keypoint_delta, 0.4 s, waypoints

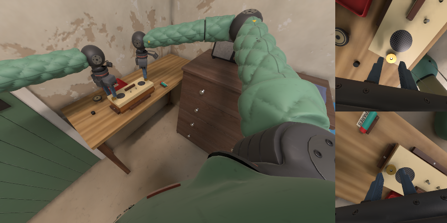R -153 420 699, -1 100 0, 10 0 -100, 35. L -321 419 496, 0 100 0, 93 0 -36, 34. Base. Head -28 49. Camera 545, 0 76 65, 100 0 0

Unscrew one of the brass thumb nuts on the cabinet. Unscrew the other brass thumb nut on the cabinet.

R499523501502500499502499499 L500523501499500500499500500 B500500500
